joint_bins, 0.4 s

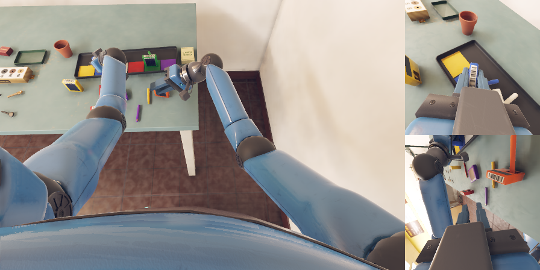R joints -28 39 58 57 -76 10, 562 247 123, -13 86 -49, 18 -47 -86, 20. L joints 19 41 43 -46 -48 61, 721 563 49, 41 71 -58, 86 -50 0, 21. Torso joints 628. Camera 93 10 733, 45 7 -89, 15 -99 0

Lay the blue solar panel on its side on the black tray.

128 128 128 128 128 128 53 128 128 128 128 129 129 85 128
